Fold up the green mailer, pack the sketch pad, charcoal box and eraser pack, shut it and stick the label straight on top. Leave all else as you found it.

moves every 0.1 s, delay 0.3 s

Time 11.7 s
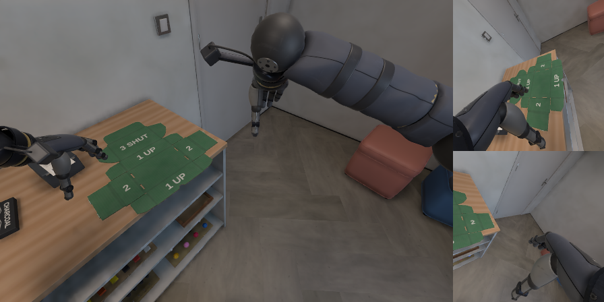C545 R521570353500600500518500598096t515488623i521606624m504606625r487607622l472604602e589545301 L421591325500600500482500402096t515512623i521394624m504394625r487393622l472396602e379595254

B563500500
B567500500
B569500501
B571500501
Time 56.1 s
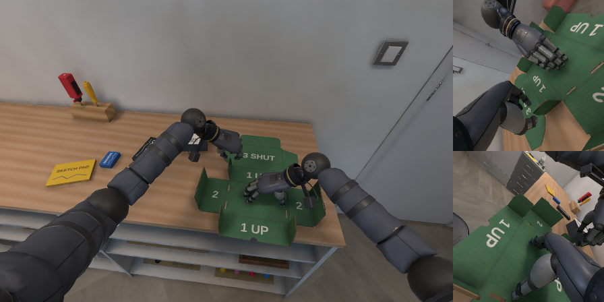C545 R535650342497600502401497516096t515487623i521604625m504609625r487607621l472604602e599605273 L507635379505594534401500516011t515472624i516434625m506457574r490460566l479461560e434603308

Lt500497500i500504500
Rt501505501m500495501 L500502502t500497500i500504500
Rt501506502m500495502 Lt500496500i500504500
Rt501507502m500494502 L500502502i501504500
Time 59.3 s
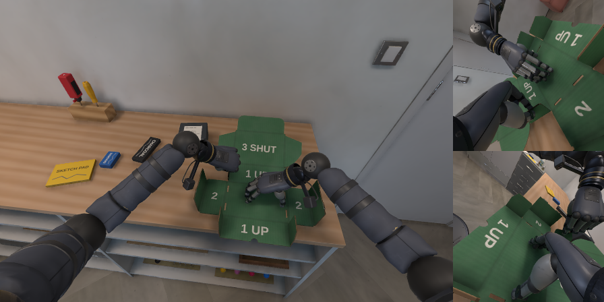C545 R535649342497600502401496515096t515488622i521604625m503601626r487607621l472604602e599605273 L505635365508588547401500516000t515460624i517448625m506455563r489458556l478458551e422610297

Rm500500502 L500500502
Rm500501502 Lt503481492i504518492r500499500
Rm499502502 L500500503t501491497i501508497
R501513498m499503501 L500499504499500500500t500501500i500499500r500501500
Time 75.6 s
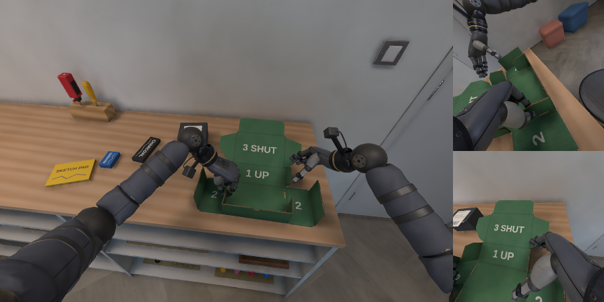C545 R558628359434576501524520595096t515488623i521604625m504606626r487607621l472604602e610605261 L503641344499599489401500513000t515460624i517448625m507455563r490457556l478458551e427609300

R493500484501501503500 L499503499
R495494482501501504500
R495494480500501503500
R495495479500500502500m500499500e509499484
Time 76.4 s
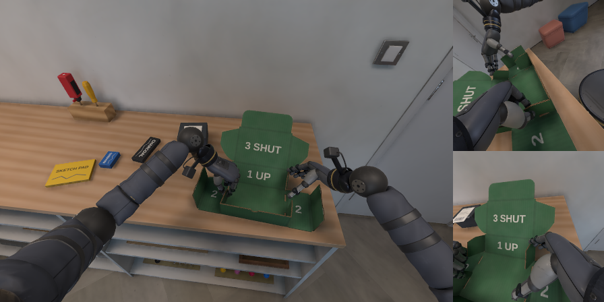C545 R554631346431572504526519595096t515488623i522606624m503607625r487607621l472604602e613608248 L503641344499599489401500513000t515460624i517448625m507455563r490457556l478458551e427609300

R495511482502500500500i497497501
R497514486505500498500i495496501
R498517490508500497500i494495501m500501500
R499519495510500497500i494494502
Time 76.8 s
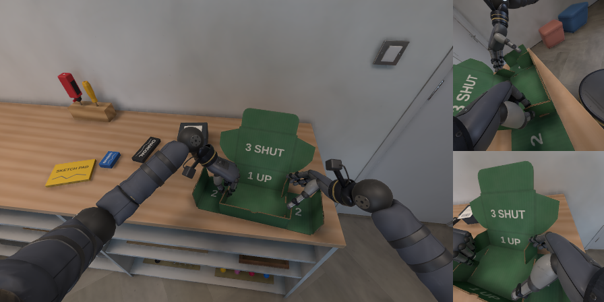C545 R552631338431572507526516595096t515488623i525609623m504606625r487607621l472604602e615609241 L503641344499599490401500513000t515460624i517448625m507455563r490457556l478458551e427609300

R500521497510499496500i493495501
R501522499508500496500i492495501
R501519499503500498500t499500500
Ri491494502
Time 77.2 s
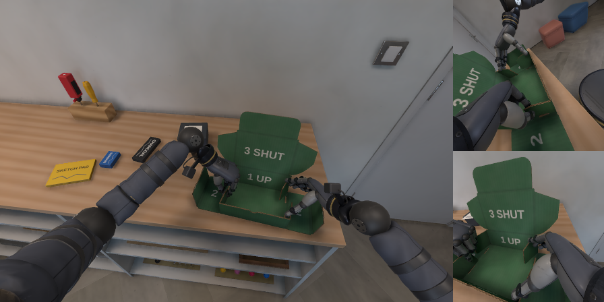C545 R551635337434572520525496597096t516488623i526607624m504606625r487607621l472604602e614612233 L503640345499599490401500513000t515460624i517448625m507455563r490457556l478458551e427609301

Rt498500500i490493502
hold
Ri489491502 Lt507479491
Rm500500501
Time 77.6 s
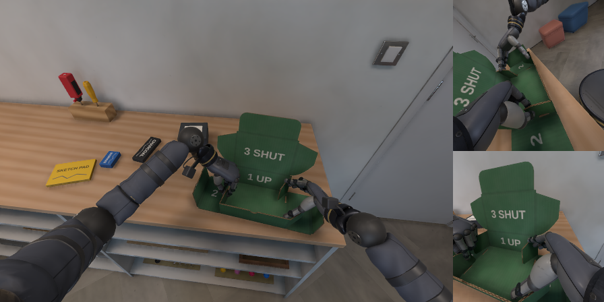C545 R551636337435571526525488596096t516488623i526609623m504606625r487607621l472604602e613613230 L503640345499599490401500513000t515460624i517448625m507455563r490457556l478458551e427609301

Ri488488503m500500501
Ri487487504
R502513500t498499499i487485503
Ri486484504m501500500
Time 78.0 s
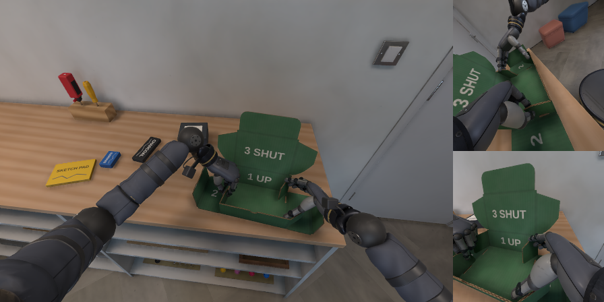C545 R551636337435571526525488596096t515488623i526611622m504607625r487607621l472604602e613613230 L503640345499599490401500513000t515460624i517448625m507455563r490457556l478458551e427609301

Ri486485503
Ri486487502
Rt500499499i486487502m502504499
Rt501500500m503505499
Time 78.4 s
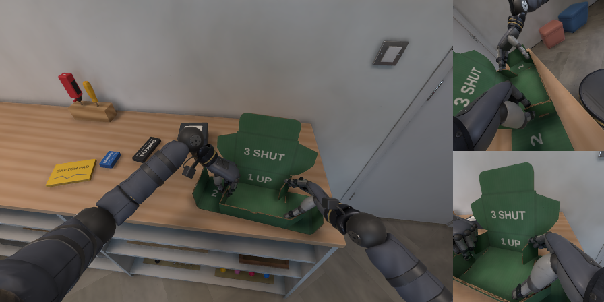C545 R551636337435571526525487596096t514489623i524606624m503604626r487607621l472604602e613613230 L503640345499599490401500513000t515460624i517448625m507455563r490457556l478458551e428609301

R503516501493501499500t501500500m503507499
Rt501501500i487493500
Rt501502500i487494499m504509499
Rt500502500i486495499m504510499
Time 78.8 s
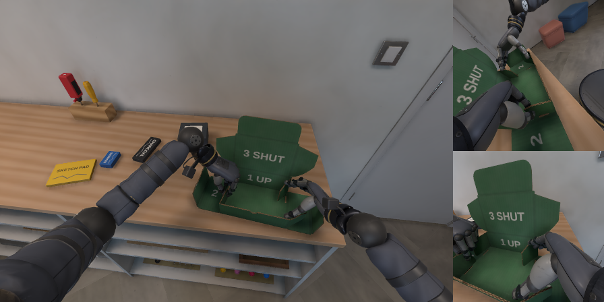C545 R551636337435571527525487596096t515489623i522601626m503602626r487607621l472604602e613613230 L503640345499599490401500513000t515460624i517448625m507455563r490457556l478458551e428609301

Ri486496499m504511499
Rt500501500i486497498m504511498
Ri485498498m505511498
Rt499500500i485498498m505511498
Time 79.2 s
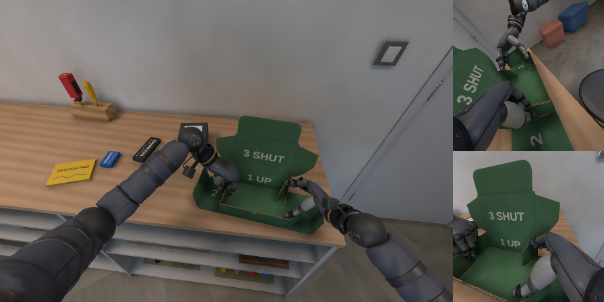C545 R551635337435571527525487596096t516492623i522602625m503603626r487607621l472604602e613614230 L503640345499599490401500513000t515460624i517448625m507455563r490457556l478458551e428609301

Rm505510498
Ri485496499
hold
R501516500m505506499
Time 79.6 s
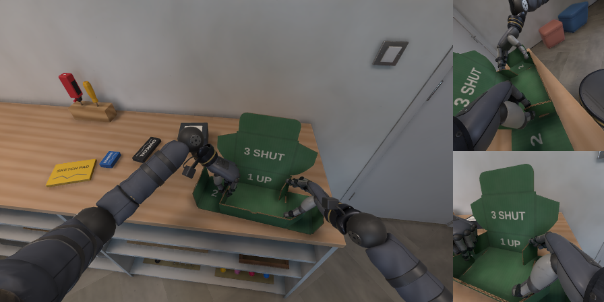C545 R551636337436572527525487596096t516492623i522608623m503608625r487607621l472604602e613614230 L503640345499599490401500513000t515460624i517448625m507455563r490457556l478458551e428609301

Ri485492500m505505499
Ri499502499m500495501
Ri506506499m497493502
Ri507506499m497493502
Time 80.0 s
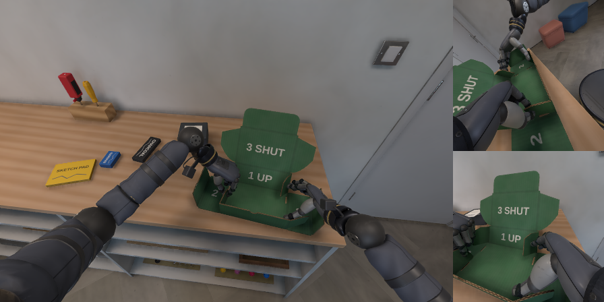C545 R551640336436573524526491596096t516493623i511600625m508614624r487607621l472604602e612614229 L503640344499599489401500513000t515460624i517448625m507455563r490457556l478458551e427609300

Ri506506499
hold
Ri503503499
Ri503502499
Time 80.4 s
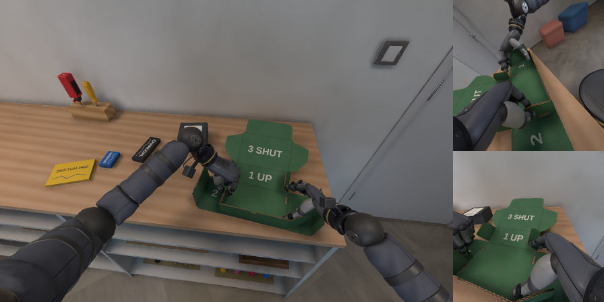C545 R551639336436573523526493596096t516493623i517603625m504607626r487607621l472604602e613614230 L503640344499599490401500513000t516460624i517448625m507455563r490457556l478458551e427609300

Ri504502500
Ri502502499
hold
hold
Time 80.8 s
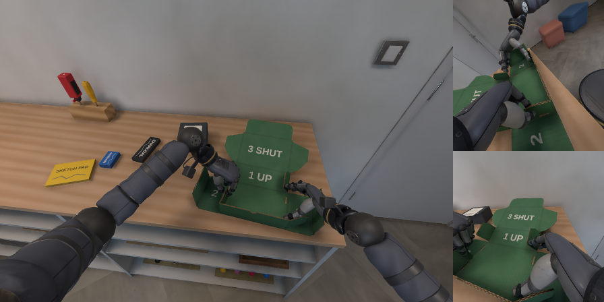C545 R551640336436573523526493596096t516493623i521604625m504607626r487607621l472604602e613614230 L503640344499599490401500513000t516460624i517448625m507455563r490457556l478458551e427609300

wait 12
Lt507478491i503520491
hold
hold
hold
hold
Rt500499500
hold
hold
hold
hold
Rt501501500
hold
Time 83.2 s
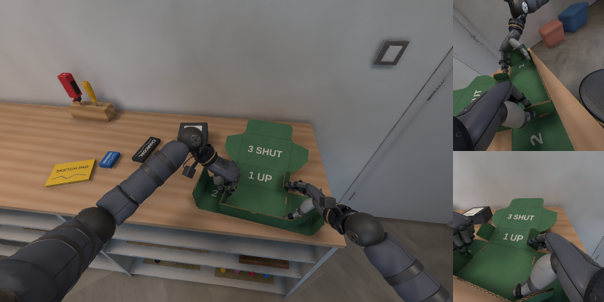C545 R551640336436573523526493596096t516492623i521606624m504607626r487607621l472604602e613614230 L503640344499599490401500513000t516460624i518449625m507455563r490457556l478458551e427609300

hold
Rt500499500
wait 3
Lt508478490i503520490
Rt499500500
hold
hold
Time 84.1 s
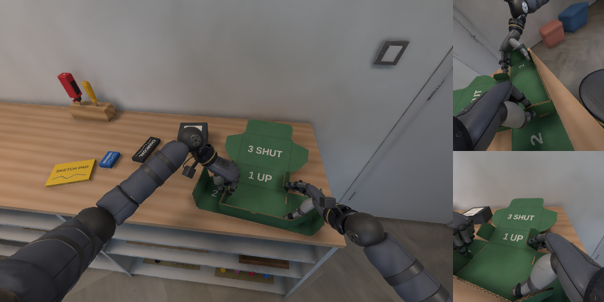C545 R551640336436573523526493596096t516492623i521606624m504607626r487607621l472604602e613614230 L503640344499599490401500513000t516460624i517449625m507455563r490457556l478458551e427609300

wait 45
Li503519491
hold
hold
hold
hold
hold
hold
hold
hold
hold
hold
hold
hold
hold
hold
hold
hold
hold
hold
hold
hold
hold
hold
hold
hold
R500488501
R500476501
R500470501t499497500
R501472502499500500500t500496500
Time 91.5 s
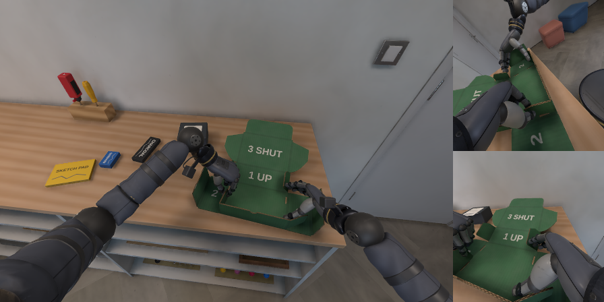C545 R551638336436573523526493596096t516493623i521606624m504606626r487607621l472604602e613613230 L503640344499599490401500513000t516460624i517449625m507455563r490457556l478458551e427609300

R505475512495502501500t500496500 L500504500
R510481521490504501500 L500505500
R512485528487505501500
R513487531487505501500 L500506501
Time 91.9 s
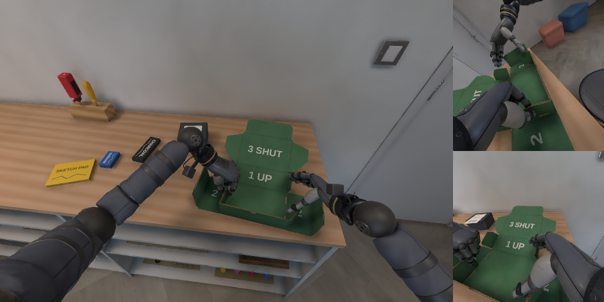C545 R552626338436573521527496596096t515488623i521606624m504606626r487607621l472604602e615611235 L503641344499599490401500513000t516460624i517449625m507455563r490457556l478458551e427609300

R512491529488505501500
R510497523489504501500 L499505500
R506510513
R502521505498501500500
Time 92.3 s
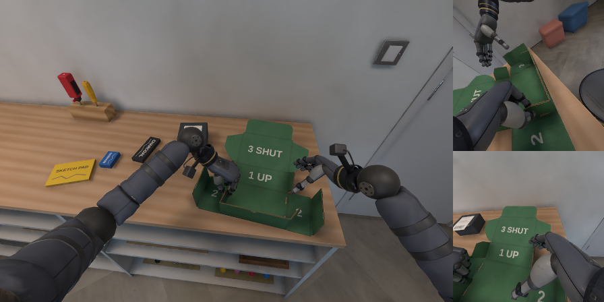C545 R557621350435575512534514593096t515488623i521606624m504606626r487607621l472604602e613607251 L503641345499599490401500513000t516460624i517449625m507455563r490457556l478458551e428609300

R501518500
hold
R500501500 L500504499
hold
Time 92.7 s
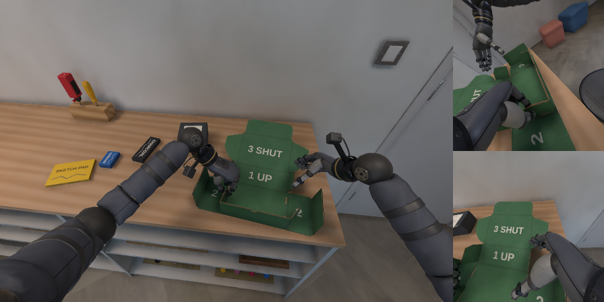C545 R559626353435576509536520591096t515488623i521606624m504606626r487607621l472604602e611608254 L503641345499599490401500513000t516460624i517448625m507455563r490457556l478458551e427609300

hold
hold
hold
hold
hold
hold
hold
hold
hold
Lt509477490
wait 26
R500507500 L499505499
R500513500 L498507499t509470484i505526486
R500516500 L498508499t509468483i505528484
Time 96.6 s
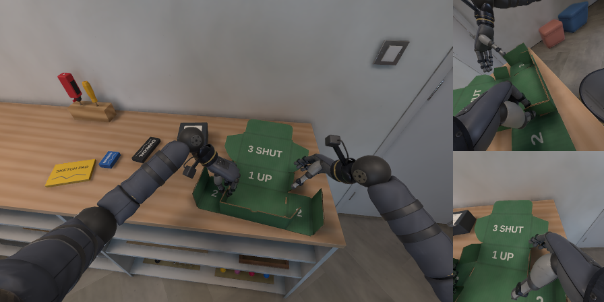C545 R559626353435576509536519591096t515488623i521606624m504606626r487607621l472604602e611608254 L503641345499599490401500513000t516460624i517448625m507455563r490457556l478458551e428609300

R500515501 L498508499i506528484
R499510501 Lt510468483
hold
R500500500
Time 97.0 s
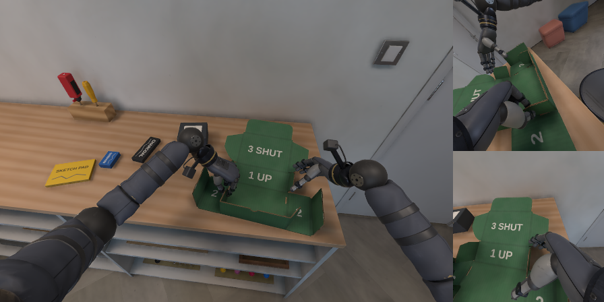C545 R559632353435576509536520591096t515488623i521606624m504606626r487607621l472604602e610609252 L503642345499599490401500513000t516460624i517449625m507455563r490457556l478458551e427609300

hold
hold
hold
hold
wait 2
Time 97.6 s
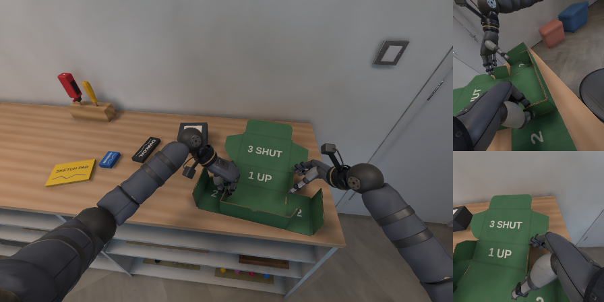C545 R559633353435576509536519591096t515488623i521606624m504606626r487607621l472604602e610610252 L503642345499599490401501513000t516460624i517449625m507455563r490457556l478458551e427609300

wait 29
R496502494e503499496
R493503488500499501500
R492499484501500503500
R493494484501501504500
R493494483500501503500i499498501
R493495482500500502500i498497502
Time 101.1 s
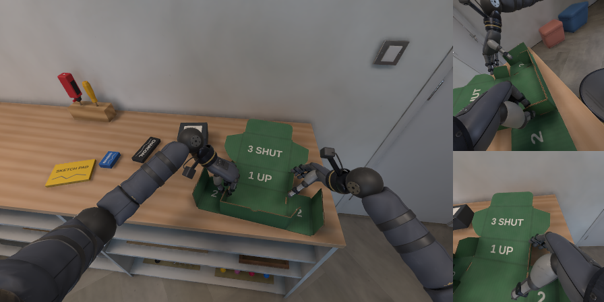C545 R557633349434574510535519592096t515488623i522608623m504606626r487607621l472604602e611610249 L503642345499599490401501513000t516460624i517449625m507455563r490457556l478458551e427609300

R493498482500500502500i498495502
R493501481i498493502
R493504481i497494502
R493507481i497495501
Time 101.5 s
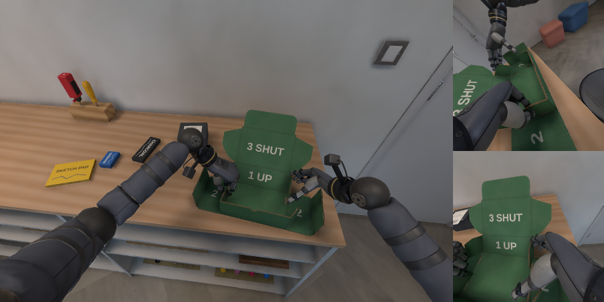C545 R554630342432572512536519592096t515488623i522609623m504606626r487607621l472604602e613611243 L503642345499599490401501513000t516460624i517449625m507455563r490457556l478458551e427609300

R493510481
R493511482i496498500
R496510489
R498507496i495502499
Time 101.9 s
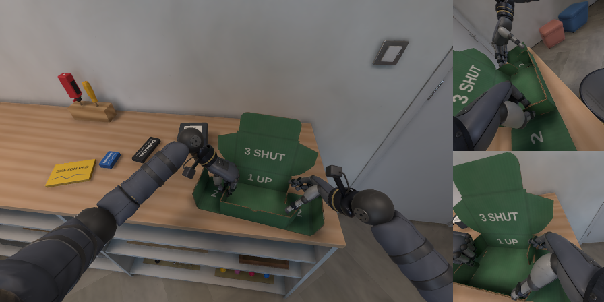C545 R551631334431572513536518592096t515488623i523603625m504606626r487607621l472604602e614612236 L503642345499599490401501513000t516460624i517449625m507455563r490457556l478458551e427609300

Ri495502499
hold
Ri494502499
R500507500498499500500
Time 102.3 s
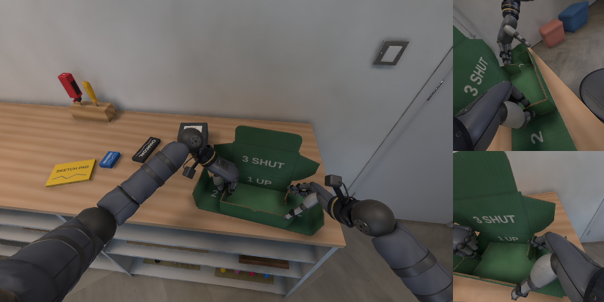C545 R550632331431572513536517592096t515488623i523603625m504606626r487607621l472604602e614612234 L503642345499599490401501513000t516460624i517449625m507455563r490457556l478458551e427609300

R500510500503500498500i494502499
R500513499507500496500i494501499
R500516498509500495500
R500518499508500496500i493499500
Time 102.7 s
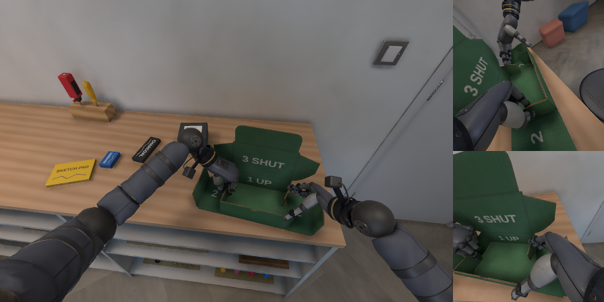C545 R550632331432572516535513593096t515488623i522605624m504606626r487607621l472604602e614612232 L503642346499599490401501513000t516460624i517449625m507455563r490457556l478458551e428609300

R500519500506500497500
R501519501504501497500
R501517501501501498500i492493502
Ri491492502
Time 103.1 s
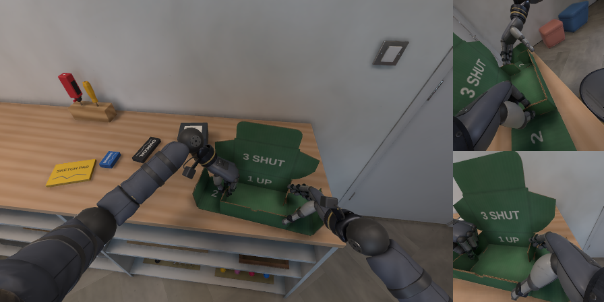C545 R550636331436572528535495594096t515488623i523611622m504606626r487607621l472604602e612615225 L503642346499599490401501513000t515460624i517449625m507455563r490457556l478458551e428609301

Ri491491503
Ri490490503
Ri490489503
Rt500508502i494488504m500496500r500495500l500497502 L499506499500501501500t507475488i504522489
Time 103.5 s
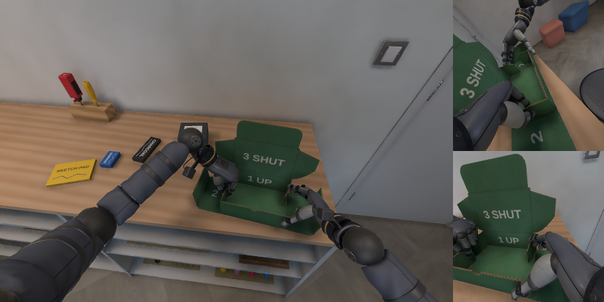C545 R550637331438572532535488593096t515488623i523611622m504606626r487607621l472604602e610616223 L503642346499599490401501513000t516460624i517449625m507455563r490457556l478458551e428609301

Ri497491503m500495500 L499505499500503501500t502491497i501508497
Rt500504501i497492502r500495500l500497502 L499503499500505501500t500501500i500499500
Rm500496499r500496500l501497502 L499501499499506500500t500502500i499498500
Ri495494501m500496499 L499499500499506500500t501503500i500498500
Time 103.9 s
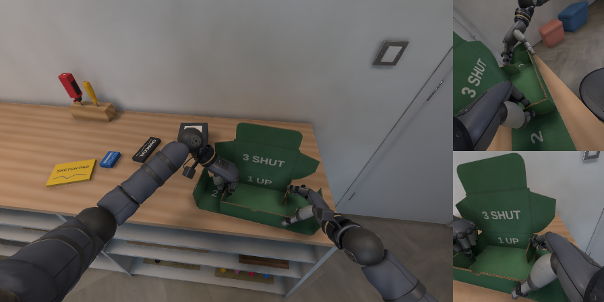C545 R550637331438572532535488593096t516492624i525607624m504603626r487603621l472602604e610616223 L502642346499600490401500515000t515460624i517448625m507455563r490457556l478458551e428609301

L499493501500506500500t501504500i500497500
L498486502501505500500t501513500i499487499m500502503r500502504l500502503
L496475503i499486500m500503505r500501504l501503505
L491468505i499489500m500500506r500502507l501503505
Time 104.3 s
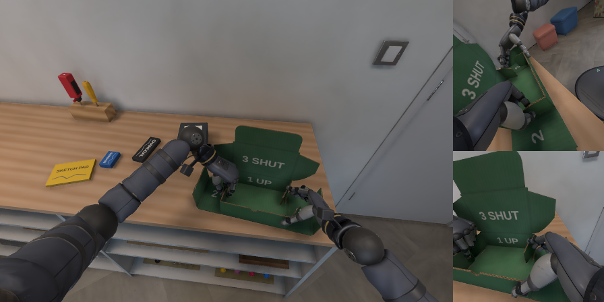C545 R550637331438572532536489593096t516491624i526605625m504598625r487599621l472599605e610616223 L502641345498599490403500523000t515463624i516445625m507455563r490457556l478458551e429608302

L478475511502500500500m500500504r500500504l501501504
Rt499504501i495499500m500498500r500496500l500502499 L464489516505500499500r500500503l500500504
Rt499509502i494497501m500497501 L455497520506500498500m500500502r500500502
Rt499514503i494494502m500496501 L456500520506500498500m500500502r500500502
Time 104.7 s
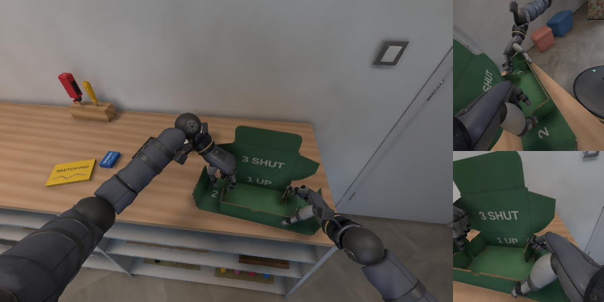C545 R550637331438572532536489593096t516491624i527604625m504598625r487599621l472599605e609616223 L497629347498600492403500525016t516475624i515431625m507457569r490459562l479461556e425604305

Rt499514502i494493502l500501499 L472501514m500500502r500500502l501500501
L491502506m500500502
Rl500502499 Lm500500502r500501501
Ri494490503m500499500l500503499 Lm499500502
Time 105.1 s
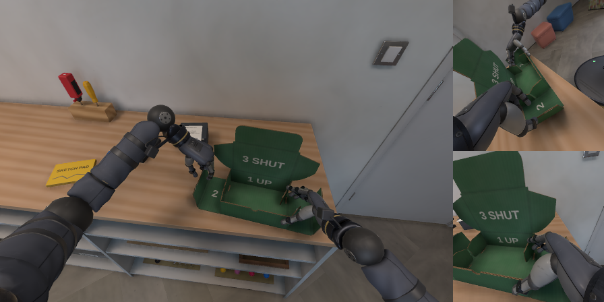C545 R550637331438572532536490593089t516496625i527607624m504594626r487595621l472601604e610616223 L481628354501600500403500525016t516476624i515431625m507457571r490459565l478461559e416601302

hold
Lm500499502
Rt499510501r500499500l500499500 Lm500499501
L502501501
